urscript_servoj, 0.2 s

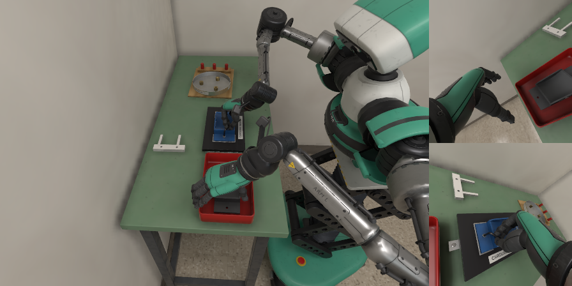R joints 117 32 -109 123 66 -99 132, 452 -93 72, 7 0 -100, 75 -65 5, 0, tips 14 39 124, 23 53 126, 6 54 125, -10 43 56, -22 42 51. L joints 93 83 -67 129 73 -78 46, 463 279 168, 0 1 -100, -100 1 0, 96, tips 15 10 124, 21 -102 125, 4 -104 125, -12 -104 121, -28 -102 104. Torso joints 211. Base. Camera 448 622 695, 6 -70 -71, -100 -7 -2
servoj([2.0363, 0.5591, -1.8945, 2.1550, 1.1433, -1.7292, 2.2973]) # right
rq_move(255) # right
set_thumb([0.014, 0.039, 0.124]) # right
set_index([0.023, 0.053, 0.126]) # right
set_middle([0.006, 0.054, 0.125]) # right
set_ring([-0.010, 0.043, 0.056]) # right
set_little([-0.022, 0.042, 0.051]) # right
servoj([1.6295, 1.4438, -1.1707, 2.2508, 1.2790, -1.3563, 0.8068]) # left
rq_move(0) # left
set_thumb([0.015, 0.010, 0.124]) # left
set_index([0.021, -0.102, 0.125]) # left
set_middle([0.004, -0.104, 0.125]) # left
set_ring([-0.012, -0.104, 0.121]) # left
set_little([-0.028, -0.102, 0.104]) # left
set_torso([0.211])
set_base([0.000, 0.000, 0.0000])

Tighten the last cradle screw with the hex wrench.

servoj([2.0912, 0.3691, -1.9458, 1.9808, 1.4184, -1.8245, 2.6255]) # right
set_thumb([0.016, 0.054, 0.118]) # right
set_index([0.021, 0.045, 0.123]) # right
set_middle([0.006, 0.046, 0.121]) # right
set_little([-0.022, 0.042, 0.052]) # right
servoj([1.6406, 1.4466, -1.1849, 2.2521, 1.2795, -1.3516, 0.8074]) # left
set_thumb([0.015, 0.011, 0.124]) # left
set_index([0.021, -0.103, 0.126]) # left
set_middle([0.004, -0.103, 0.126]) # left
set_little([-0.028, -0.103, 0.103]) # left
set_torso([0.212])
set_base([0.000, 0.000, 0.0002])
